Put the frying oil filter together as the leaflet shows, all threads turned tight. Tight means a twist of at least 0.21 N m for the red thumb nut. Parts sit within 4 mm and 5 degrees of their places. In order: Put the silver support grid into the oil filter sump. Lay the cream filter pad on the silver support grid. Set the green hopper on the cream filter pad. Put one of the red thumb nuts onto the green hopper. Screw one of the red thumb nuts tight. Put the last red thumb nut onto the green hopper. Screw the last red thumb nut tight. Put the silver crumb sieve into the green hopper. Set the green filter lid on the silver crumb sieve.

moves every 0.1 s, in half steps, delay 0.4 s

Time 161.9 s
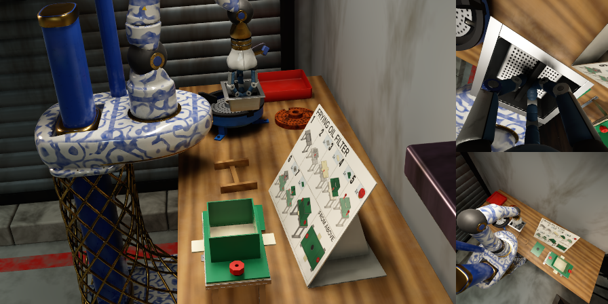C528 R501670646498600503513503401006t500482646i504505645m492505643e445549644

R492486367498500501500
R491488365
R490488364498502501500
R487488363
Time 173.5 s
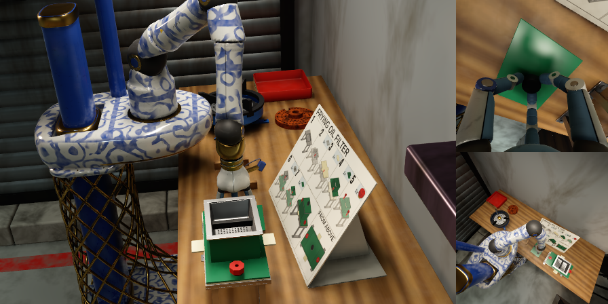C528 R491723574500600500503500400031t500475647i520511646m481511646e489583601

Rt500519491i477486485m523487485
Rt500516493i480488488m520489488
Rt500516492i479488487
R500496500t500517492
R500480500
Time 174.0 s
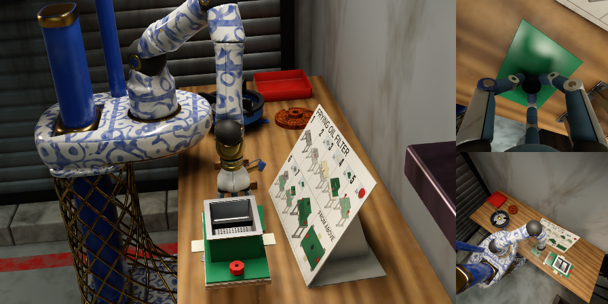C528 R491723574500600500503500400025t500478645i518510645m484509645e489583601

R496462500498504501500
R486436499498514501500
R476412498500526500500t500518491i477487486m522488486
R466394497500538500500t500521489i474485483m525486483
R458384497501548502500t500524487i472483479m528485480
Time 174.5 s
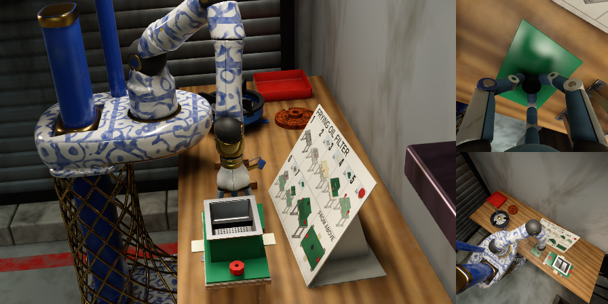C528 R490719574500600500502500400025t500478645i518510645m483509645e489580604

R456380496501552502500t500525486i470483478m529484478
R458384493501550502500e452450571
R463394481501550502500e459464555
R471408468501550502500e472478535
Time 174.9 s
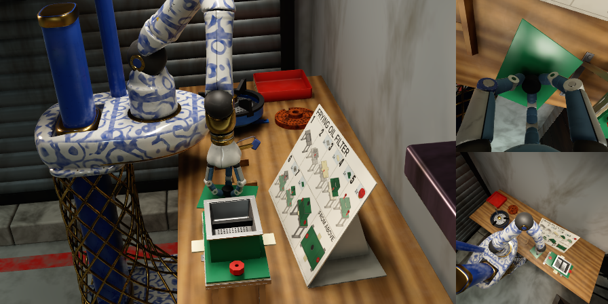C528 R484697574501600499476499403025t500478645i518510645m484509644e482567619

R483424449501552502500i470482477m530484478e496496512
R494440431501552502500e522514489
R506462410500550500500e546534460
R515478393500550500500
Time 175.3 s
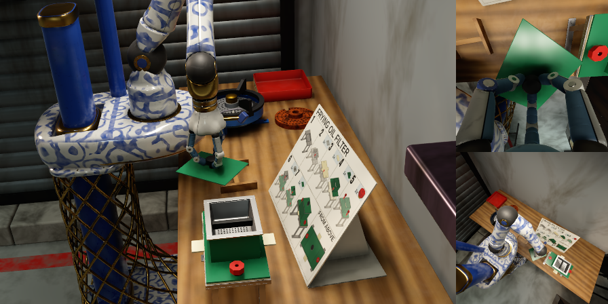C528 R476675570501600500443500418024t500479645i517510645m484509644e472558631

R523492383500550500500
R527498378500550500500
R526500384499546498500
R523500395499542498500
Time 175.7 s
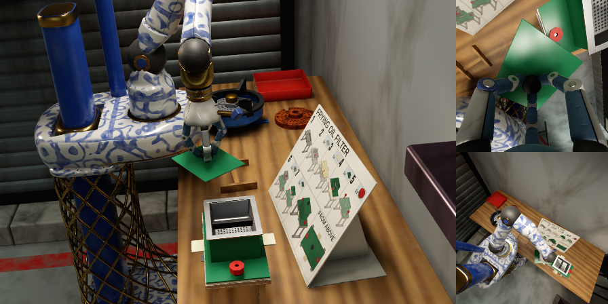C528 R477666553501600500416501445024t500479645i518510645m484510644e480564624

R519500411499534498500
R516500430499528498500
R510500452498518497500
R507500473496510498500
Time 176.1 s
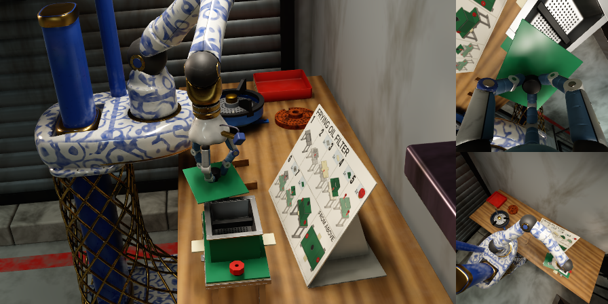C528 R482665528501600500403501476024t500479645i518510645m484510644e488578606

R504498488497506499500
hold
hold
hold
